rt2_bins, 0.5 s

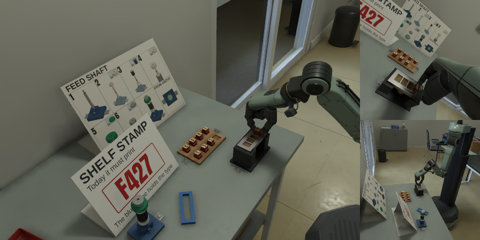R 575 22 97, 3 -1 -100, 90 -43 3, 4, tips 20 40 148, 21 72 149, 8 54 76, -14 52 68. Camera 584 774 749, 25 -73 -64, -96 -27 -7

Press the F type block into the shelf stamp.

0 128 128 126 130 132 132 240 127 120 129 127 135 130 128 128 128 128 128 128
